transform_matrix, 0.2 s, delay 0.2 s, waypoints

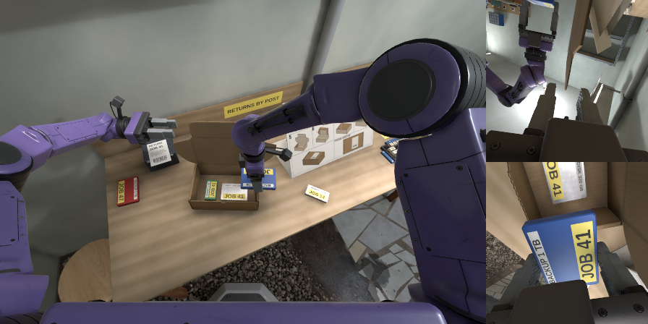R 476 -48 908, -1 -15 -99, 100 -4 0, 75. L 582 222 1020, -3 -100 0, 100 -3 -1, 30. Base. Head 0 55. Camera 122 1 1498, 57 0 -82, 0 -100 0
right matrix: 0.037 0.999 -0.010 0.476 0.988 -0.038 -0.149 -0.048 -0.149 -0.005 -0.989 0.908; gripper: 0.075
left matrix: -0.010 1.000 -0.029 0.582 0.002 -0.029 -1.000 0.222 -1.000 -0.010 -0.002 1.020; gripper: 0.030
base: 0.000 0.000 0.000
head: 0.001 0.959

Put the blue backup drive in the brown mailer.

right matrix: 0.084 0.996 -0.007 0.495 0.986 -0.084 -0.141 0.034 -0.141 0.005 -0.990 0.838; gripper: 0.066
left matrix: -0.010 1.000 -0.030 0.582 0.002 -0.030 -1.000 0.221 -1.000 -0.010 -0.002 1.020
base: 0.000 0.000 0.001
head: 0.001 0.949
